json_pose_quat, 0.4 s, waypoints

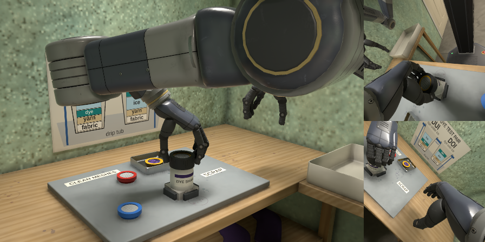R 447 -242 177, 0 0 -100, 97 25 0, 80, tips 15 -1 124, 21 94 125, 4 94 125, -13 95 122, -27 95 107. L 486 6 108, 0 0 -100, 70 71 0, 54, tips 21 -12 124, 20 -83 126, 2 -79 126, -12 -73 122, -28 -75 109. Base. Camera -96 501 398, 74 -62 -26, -64 -77 2
{"right": {"position": [0.447, -0.242, 0.177], "rotation": [0.001, -0.610, -0.792, -0.002], "gripper": 0.080, "thumb": [0.015, -0.001, 0.124], "index": [0.021, 0.094, 0.125], "middle": [0.004, 0.094, 0.125], "ring": [-0.013, 0.095, 0.122], "little": [-0.027, 0.095, 0.107]}, "left": {"position": [0.486, 0.006, 0.108], "rotation": [0.001, 0.381, 0.925, 0.001], "gripper": 0.054, "thumb": [0.021, -0.012, 0.124], "index": [0.020, -0.083, 0.126], "middle": [0.002, -0.079, 0.126], "ring": [-0.012, -0.073, 0.122], "little": [-0.028, -0.075, 0.109]}, "base": [0.000, 0.000, 0.000]}

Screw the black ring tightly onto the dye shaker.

{"right": {"position": [0.447, -0.243, 0.177], "index": [0.021, 0.095, 0.125], "ring": [-0.012, 0.095, 0.122]}, "left": {"position": [0.485, 0.009, 0.131], "rotation": [0.001, 0.373, 0.928, 0.001], "gripper": 0.084, "thumb": [0.017, 0.005, 0.124], "index": [0.021, -0.102, 0.126], "middle": [0.003, -0.098, 0.126], "ring": [-0.012, -0.094, 0.123], "little": [-0.027, -0.096, 0.106]}}
